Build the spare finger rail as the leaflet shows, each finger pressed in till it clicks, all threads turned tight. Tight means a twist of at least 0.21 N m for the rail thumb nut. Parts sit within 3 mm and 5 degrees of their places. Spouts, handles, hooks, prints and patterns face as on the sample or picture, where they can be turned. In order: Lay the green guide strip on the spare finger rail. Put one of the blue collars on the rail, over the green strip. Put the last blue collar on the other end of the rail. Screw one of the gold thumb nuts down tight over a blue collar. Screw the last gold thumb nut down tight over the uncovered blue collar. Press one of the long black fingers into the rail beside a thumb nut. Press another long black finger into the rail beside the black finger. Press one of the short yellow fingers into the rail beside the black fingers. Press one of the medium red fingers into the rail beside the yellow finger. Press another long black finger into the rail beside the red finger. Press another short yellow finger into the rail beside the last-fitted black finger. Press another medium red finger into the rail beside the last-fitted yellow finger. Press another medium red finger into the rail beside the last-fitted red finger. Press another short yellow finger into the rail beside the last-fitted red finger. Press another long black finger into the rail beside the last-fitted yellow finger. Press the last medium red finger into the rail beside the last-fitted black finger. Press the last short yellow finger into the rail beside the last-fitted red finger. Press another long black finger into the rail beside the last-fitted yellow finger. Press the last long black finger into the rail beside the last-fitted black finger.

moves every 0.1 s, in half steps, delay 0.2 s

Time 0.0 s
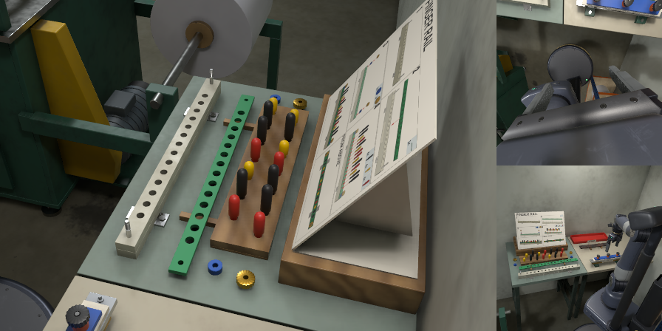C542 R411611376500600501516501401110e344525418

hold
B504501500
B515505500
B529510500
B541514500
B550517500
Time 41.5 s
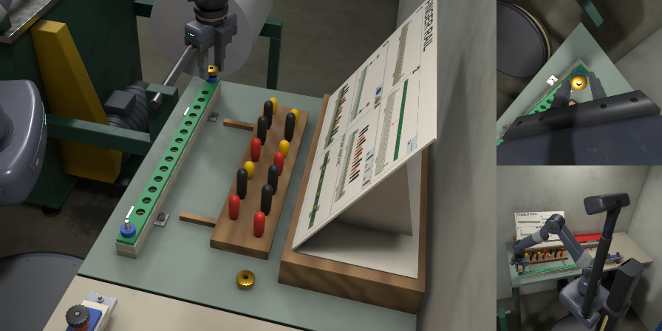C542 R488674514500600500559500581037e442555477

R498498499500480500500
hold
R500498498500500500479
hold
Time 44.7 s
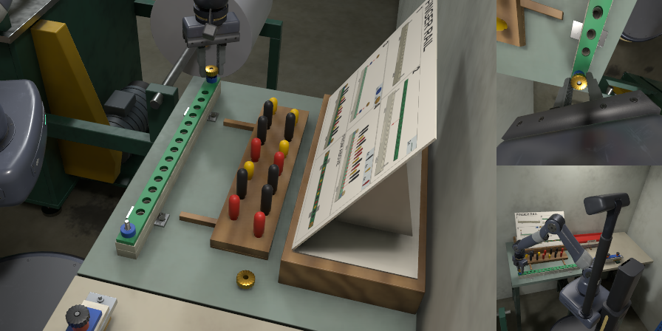C542 R488674514499600500402499479029e442555477

R500500498501600498500
R500500498500560498500
R500500498500520500500
hold
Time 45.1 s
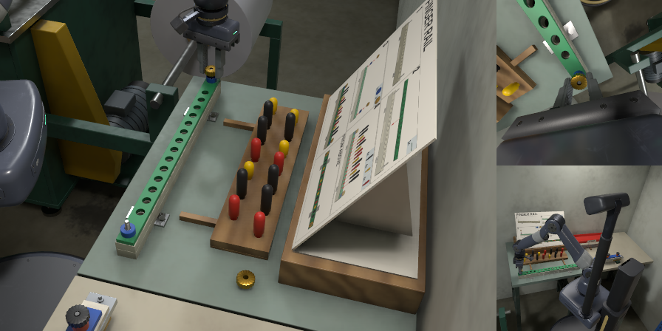C542 R488674514500600500416500555029e442555477

hold
R500500498500500498510
R500500498500500498508
R500500498500500500500
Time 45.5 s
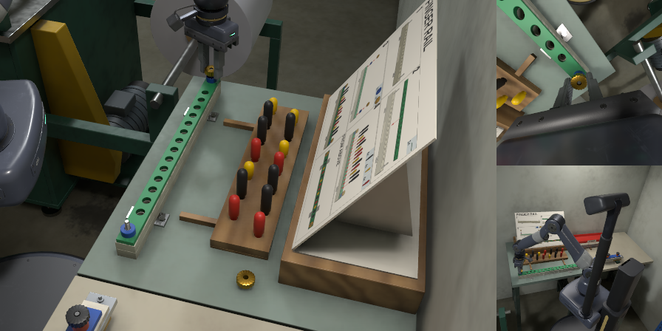C542 R488674514500600500422500562029e442555477

hold
R500498498500492500500
R500498498500456500500
R500498498500416500500
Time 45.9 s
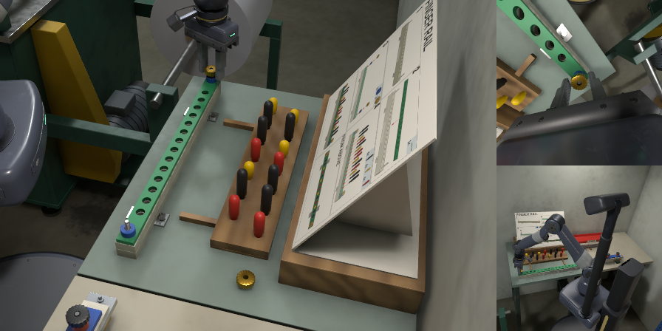C542 R488675514500600500421500562037e442555477

R498498499500396500500
R498498499500394500500
R500498498500394500500
R499498496500394500500
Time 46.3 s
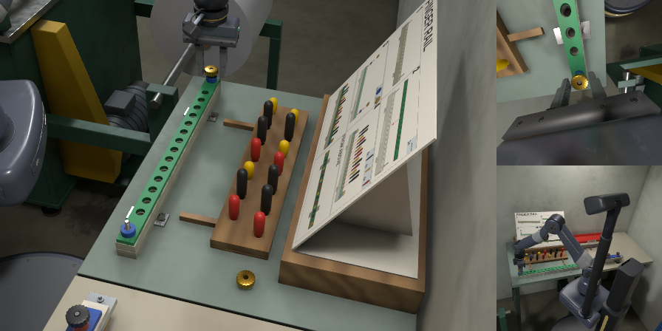C542 R488675514500600500400500504037e442555477

R499498496500394500500
R500498498500394500500
R500498498500394500500
R498500499500394500500
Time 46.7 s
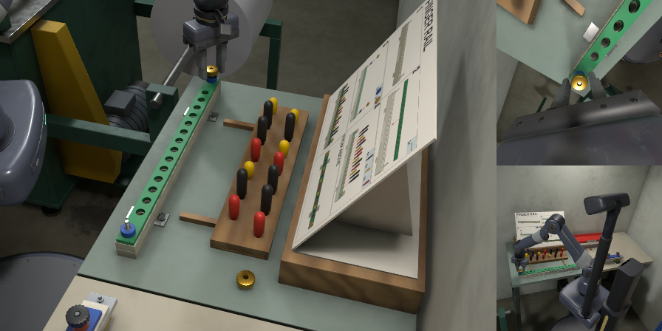C542 R488674514500600500428500431037e442555477

R498498499500394498500
R500498498500392498500
R500498498498394500500
R500498498498394500500
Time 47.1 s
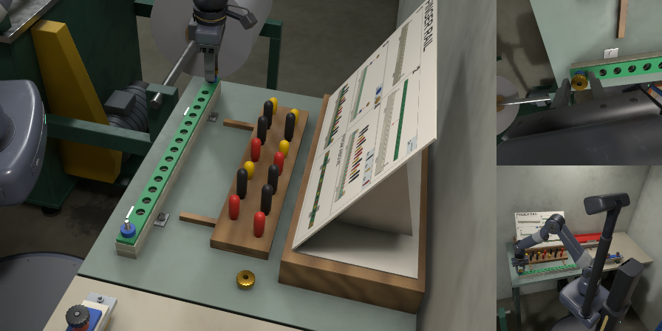C542 R488674514500600500500500400037e442555477

R498498499500394500500
R497498497500394500500
R500498498500396500500
R500498498500396500500
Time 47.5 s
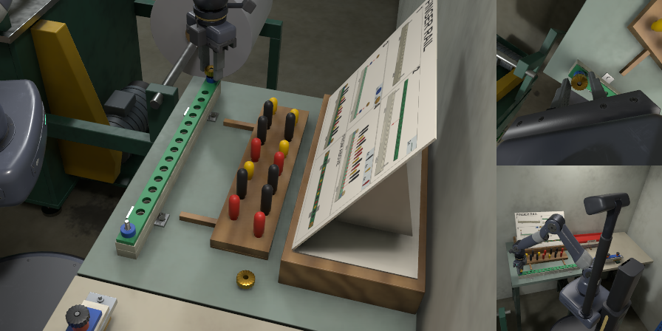C542 R488674514500600500573500431037e442555477

R500500498498394500500
R500498498498394500500
R500498498500394500500
R500498498500396500500
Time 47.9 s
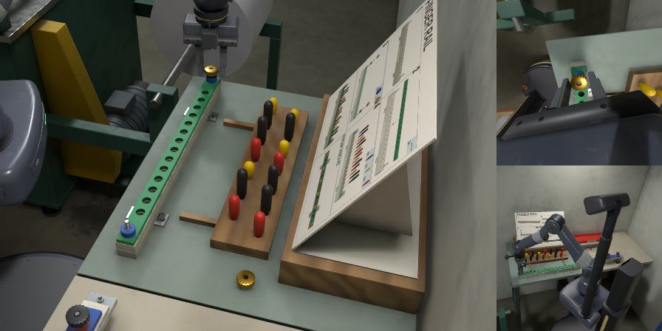C542 R489675514500600499600500505037e442555477

R498498499500396500500
R498498499500394500500
R500498498500396500500
R500498498500402500500
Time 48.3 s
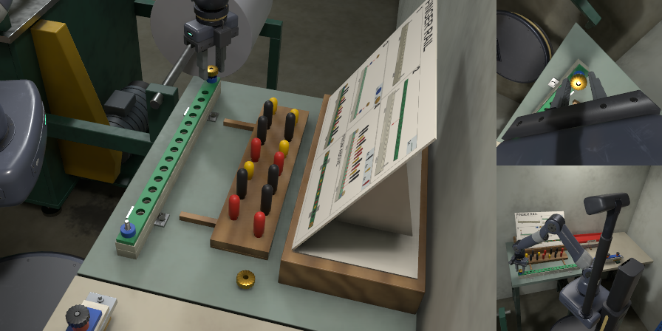C542 R488674514500600500566500575037e442555477

R499498496500438500500
hold
hold
R498500499500500498479
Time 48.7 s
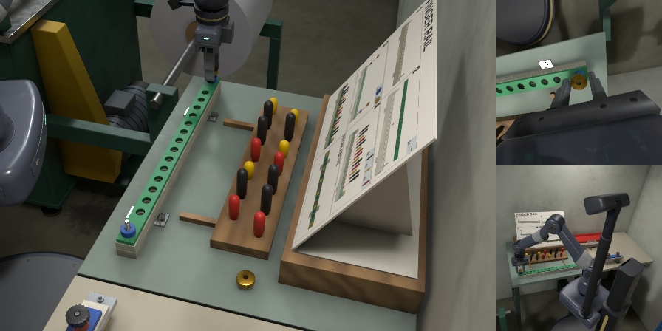C542 R489674513500600500515500599037e442555477

hold
hold
hold
R500498498502508500500
